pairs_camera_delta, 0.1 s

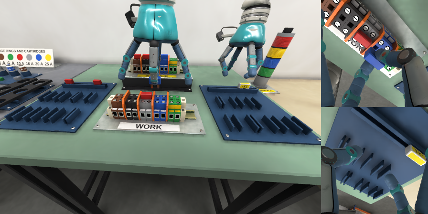R 236 -104 363, -6 91 41, 97 15 -19, 45, tips 0 -29 123, 91 0 113, 0 29 123, -96 0 109. L -12 -66 267, -5 81 59, 7 -59 81, 5, tips 0 10 122, 77 0 121, 0 -8 122, -75 0 122. Base. Head 7 36. Camera 206, 0 -81 -59

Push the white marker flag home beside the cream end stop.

R: position x=+39 y=-1 z=+17 rotation rx=-1.2 ry=-6.0 rz=-4.4 grip=-1 thumb thumb_x=+0 thumb_y=+0 thumb_z=+0 index index_x=+4 index_y=+0 index_z=-4 middle middle_x=+0 middle_y=+0 middle_z=+0 ring ring_x=+0 ring_y=+0 ring_z=+0 | L: position x=+12 y=+15 z=+2 rotation rx=-0.1 ry=+0.0 rz=-0.1 grip=-5 thumb thumb_x=+0 thumb_y=-25 thumb_z=-18 index index_x=+0 index_y=+0 index_z=+0 middle middle_x=+0 middle_y=+32 middle_z=-28 ring ring_x=+0 ring_y=+0 ring_z=+0 | base forward=+0 left=+0 turn_left=+0.0
